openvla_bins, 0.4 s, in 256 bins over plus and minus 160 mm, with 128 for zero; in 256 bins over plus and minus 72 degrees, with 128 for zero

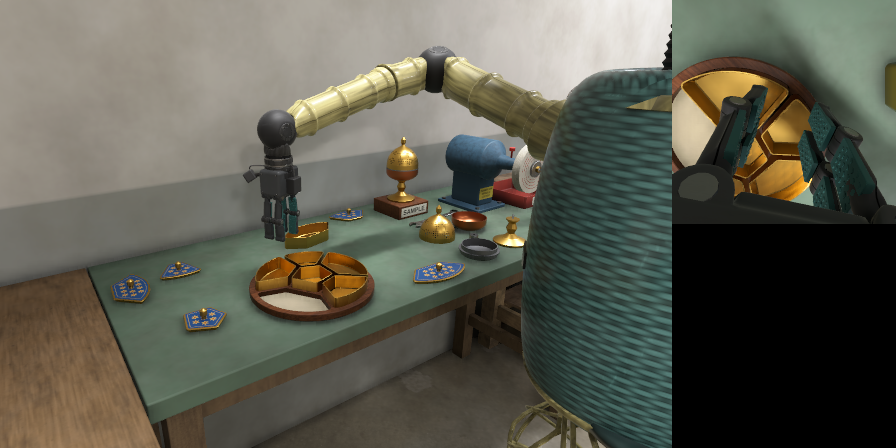R -128 12 1088, 0 94 34, 47 -30 83, 43. Base. Camera 499, -1 -94 -34

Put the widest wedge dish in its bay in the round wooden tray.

133 102 184 128 187 150 109 128 128 128
